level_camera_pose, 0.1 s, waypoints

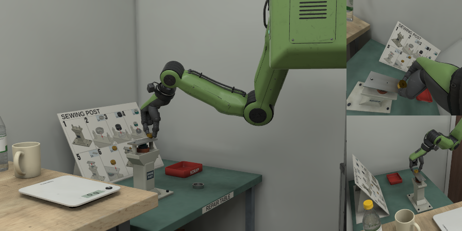R -79 270 1476, 0 100 0, -60 0 80, 11, tips 15 28 124, 15 64 125, 7 44 65, -10 41 57. Base. Camera 1265, 0 14 99, 100 2 0
R480567619500600500440500580011t500500500i500500500m500500500r500500500 B500500500

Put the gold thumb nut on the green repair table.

R480567619500600500439500579000t501515496i502487496m500500499
